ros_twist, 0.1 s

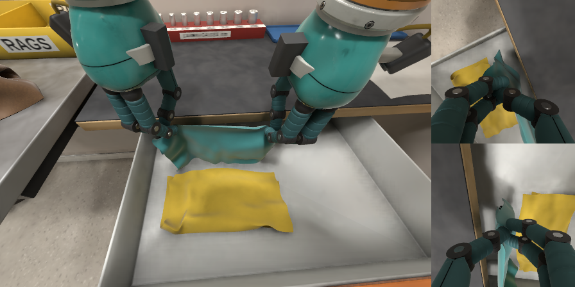R 327 -114 853, 16 -1 -99, -99 0 -16, 0, tips 0 0 142, 12 12 144, -12 8 145. L 336 63 857, 2 0 -100, 89 -46 2, 0, tips 0 -5 138, 12 -1 142, -12 1 146. Base. Head -4 56. Camera 179 -5 1030, 56 -4 -83, -7 -100 0

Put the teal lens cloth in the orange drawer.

right_twist: {linear: {x: -0.047, y: -0.002, z: -0.054}, angular: {x: 0.00, y: 0.00, z: 0.00}}
right_gripper: {position: 0.000}
right_thumb: {thumb_x: 0.000, thumb_y: 0.000, thumb_z: 0.000}
right_index: {index_x: 0.000, index_y: 0.000, index_z: 0.000}
right_middle: {middle_x: 0.000, middle_y: 0.000, middle_z: 0.000}
left_twist: {linear: {x: -0.043, y: 0.002, z: -0.053}, angular: {x: -0.02, y: -0.03, z: 0.00}}
left_gripper: {position: 0.000}
left_thumb: {thumb_x: 0.000, thumb_y: 0.000, thumb_z: 0.000}
left_index: {index_x: 0.000, index_y: 0.000, index_z: 0.000}
left_middle: {middle_x: 0.000, middle_y: 0.000, middle_z: 0.000}
cmd_vel: {linear: {x: 0.000, y: 0.000}, angular: {z: 0.00}}
head: {pan: 0.00, tilt: 0.00}
